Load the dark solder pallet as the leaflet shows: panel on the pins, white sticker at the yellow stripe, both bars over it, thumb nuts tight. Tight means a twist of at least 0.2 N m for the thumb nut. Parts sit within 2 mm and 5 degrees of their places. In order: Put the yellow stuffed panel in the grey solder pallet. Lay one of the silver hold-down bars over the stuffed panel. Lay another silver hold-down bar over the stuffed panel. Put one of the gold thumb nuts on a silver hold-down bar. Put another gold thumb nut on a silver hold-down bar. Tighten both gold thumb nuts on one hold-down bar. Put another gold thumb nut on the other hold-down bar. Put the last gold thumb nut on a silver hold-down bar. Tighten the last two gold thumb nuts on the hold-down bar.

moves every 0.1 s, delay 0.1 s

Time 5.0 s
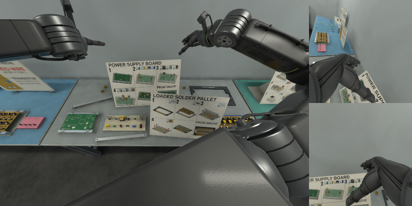C556 R530561368437575521525494597081t513490603i518589604m503590605r489590602l476588586e612548293 L437552354531549581595474480081t513510603i518411604m503411605r489410602l476412586e396515259

R488531512527460478500e494538505
R491530513529464479500e493537504
R494529514530469481500e493536502
R497528514530474482500e493534500
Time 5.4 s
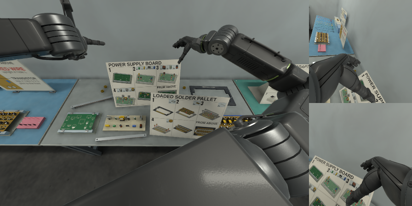C556 R527571372448584518479468592081t513490603i518589604m503590605r489590602l476588586e611558295 L437552354531549581595474480081t513510603i518411604m503411605r489410602l476412586e396515259

R499525513529479484500e493531499
R500522512527483486500e494526498
R501519510523487488500e495522498
R501515508518491491500e495517499
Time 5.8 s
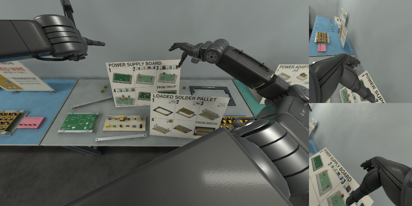C556 R526580377457584532453449571081t513490603i518589604m503590605r489590602l476588586e609568294 L437552354531549581595474480081t513510603i518411604m503411605r489410602l476412586e396515259

R501510505513494493500e496512500
R501506503508497496500e497509500
hold
hold
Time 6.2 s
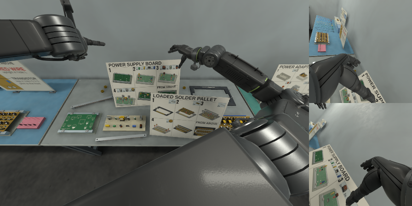C556 R527583379460582540444443561081t513490603i518589604m503590605r489590602l476588586e608572294 L437552354531549581595474480081t513510603i518411604m503411605r489410602l476412586e396515259

R500499498501500500500
hold
hold
hold
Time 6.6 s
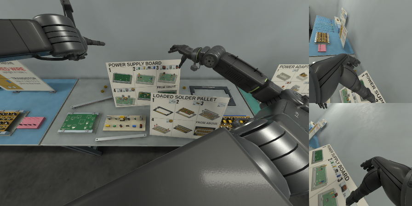C556 R527583380460582542444443560081t513490603i518589604m503590605r489590602l476588586e608572294 L437552354531549581595474480081t513510603i518411604m503411605r489410602l476412586e396515259

L500500498500500499500
L505507497498501494500
L515519493495503484500e495510502
L530534488491505469500e491518502
L546546480486506453500e487527502
L562550470480504436500e483537501
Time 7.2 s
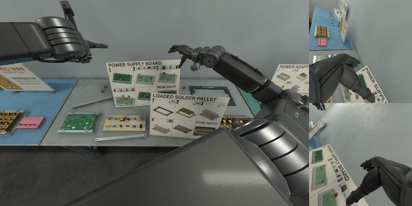C556 R527583380460582542444443560081t513490603i518589604m503590605r489590602l476588586e608572294 L440555353536549580592466479081t513510603i518411604m503410605r489410602l476412586e395518260

L575544460474500420500e479548499
L580529453468494406500e477555495
L575507451461487394500e477560490
L558484457455479386500e476566483
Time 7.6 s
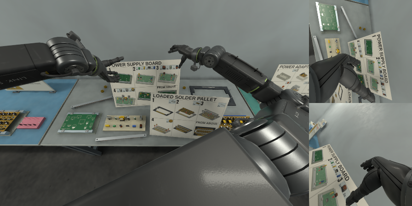C556 R527583380460582542444443560081t513490603i518589604m503590605r489590602l476588586e608572294 L463570342568524569537407495081t513510603i518411604m503410605r490410602l476412586e389530260

L532468470448471382500e477567477
L499464486442465382500
L467474501438460384500
L440494510436456389500
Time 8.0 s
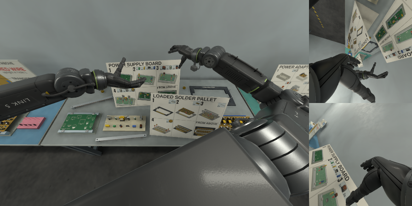C556 R527584380460582542444443560081t513490603i518589604m503590605r489590602l476588586e608573294 L478565332555486582437429531081t513510603i518411604m503410605r489410602l476412586e383548254

L423520511437453397500e490563458
L415546505439451407500
L417566494443451419500
L427576483448453433500
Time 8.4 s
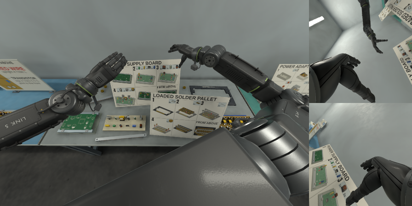C556 R527583380460582541444443560081t513490603i518589604m503590605r489590602l476588586e608572294 L460563336506516598412547498081t513510603i518411604m503410605r490410602l476412586e379565242

L440576474455458446500
L455566470463465460500
L469551472472473472500e500514480
L481533479482482483500
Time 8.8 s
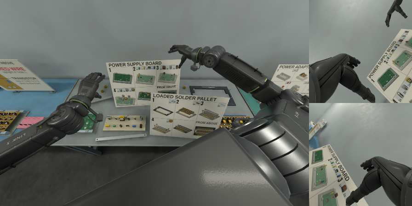C556 R527583380460582542444443560081t513490603i518589604m503590605r489590602l476588586e608572294 L436589330495571570483569429081t513510603i518411604m503410605r490410602l476412586e378574232

L490518487
hold
hold
hold
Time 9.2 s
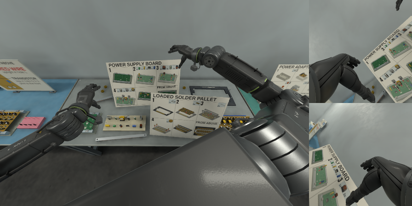C556 R527583380460582542444443560081t513490603i518589604m503590605r489590602l476588586e608572294 L431598325497582558505558419081t513510603i518411604m503410605r490410602l476412586e378577228

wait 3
L500499498
hold
hold
L499499498
Lr500503501
Li501500500m501500500r500520500l501510505
Li502500500r501549484l504536503
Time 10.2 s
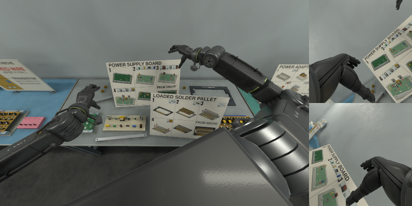C556 R527583380460582542444443560081t513490603i518589604m503590605r489590602l476588586e608572294 L431598324496582557505558418081t513510603i518411604m503410605r490412603l476412586e378577228

Lm502500500r502550462l506553484
Lr502531458l504541461
Lr501509473
hold
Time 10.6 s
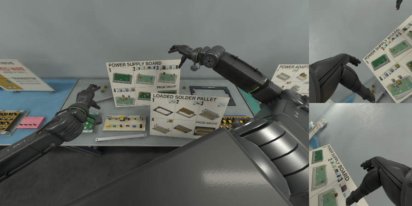C556 R527583380460582542444443560081t513490603i518589604m503590605r489590602l476588586e608572294 L431598324496582557505558418081t513510603i520411604m505410605r491466568l482466571e378577228

Lr500500495l501500495
Lr500499496l500500497
Rr500497501 Ll500499498
Ri501500500m501500500r500480500l501490505 Ll500500499
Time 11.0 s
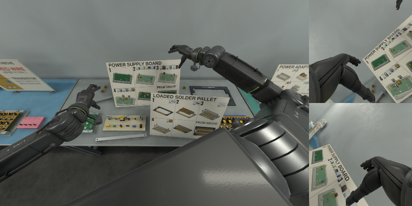C556 R527583380460582542444443560081t513490603i518589604m503590605r489590602l476588586e608572294 L431598324496582557505558418081t513511603i520411604m506410605r491466556l482468551e378577228

Ri502500500r501451484l504464503 Ll500500499
Rm502500500r502450462l506447484
Rr502469457l504459461
Rr501491473l502483463
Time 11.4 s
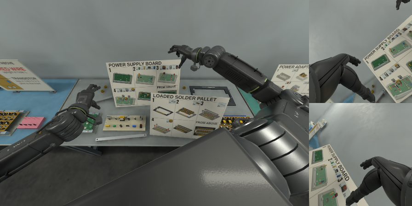C556 R527583380460582542444443560081t513490603i520589604m505590605r491536576l481540581e608572294 L431598324496582557505558418081t513511603i520411604m506410605r491466555l482467550e378577228

Rl501498482
hold
R499502498498500498500t500503501i500493501m500496500r500501496l500501497 L500497503499500500500t500496501i500507501m500504500
R498510498493500493500t500509501i500488501m500491500l500501497 L501489518495500499500t500491501i500512501m500510500
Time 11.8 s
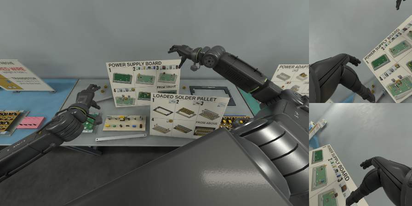C556 R527583380460582542444443560081t513489603i520589604m505590605r491533559l482532553e608572294 L431598324496582557505558418081t513511603i520411604m506410605r491466555l482467550e378577228

R497519498488500488500t500511501i500488500m500488500 L503480535490500499500t500489501i500512501m500512500
R496526498483500484500t500511500i500495500m500489500 L507473552486500499500t500494500i500505500m500510500
R496529499481500482500t500504500i500497500m500495500 L511470562484500499500t500495500i500503500m500505500
R496530498481500481500m500499500 L517470567483500499500i500501500m500501500
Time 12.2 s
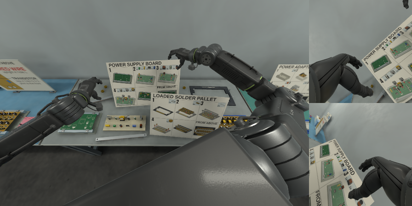C556 R527588380469589533439454565063t513501605i520576605m505577605r491534555l482533550e606573297 L431594333497586551505551414064t513500605i520424606m505423605r491466555l482467550e379574238

R496527497482499483500t500501500i500499500m500499500 L522471568482500499500t500485500i500507500m500506499r500500499l501500499e536467576
R497518497488499488500t500502500 L528475568482500499500t500498500i501500500m500501500r500501500l501500500
L532480565483500499500i500499500r500500501
L533486558485501499500r500500501
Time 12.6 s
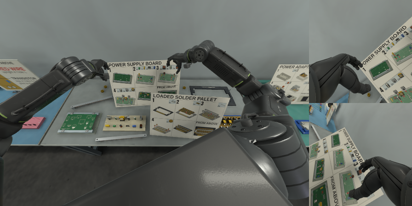C556 R526598378486598514432481571059t513503605i520575605m505575605r491534555l482533550e599576303 L438586356498595531506531405053t513492605i520427606m505427605r492466555l482467550e389565260

R500499498499500499500 L530491547488500499500
L520495530492500499500
hold
L503499504499500500500
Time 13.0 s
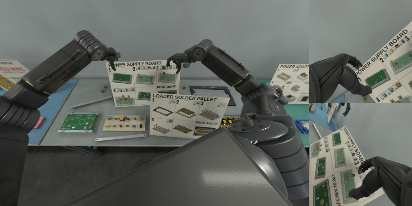C556 R526598378488598512432483571059t513503605i520575605m505575605r491534555l482533550e598576304 L447583369499598517506517402058t513496604i520425606m505425605r492466556l482467550e404558276

R498499497
hold
hold
hold
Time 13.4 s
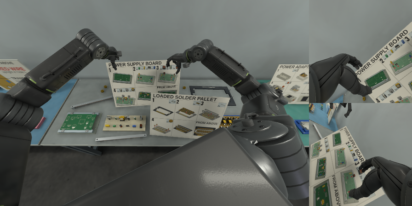C556 R526598378488599512432483571059t513504605i520575605m505575605r491534555l482533550e598576304 L447583370499599517506517402058t513496604i520425606m505425605r492466556l482467550e407558278

hold
R500499498
hold
hold
L499499498
R500499498
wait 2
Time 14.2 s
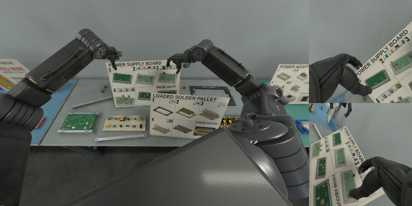C556 R526598378488598512432483571059t513504605i520575605m505575605r491534555l482533550e598576304 L447583370499599517506517402058t513496604i520425606m505425605r492466556l482467550e407558278

B499499499
B496494492
B491485481
B485474469
B479465457
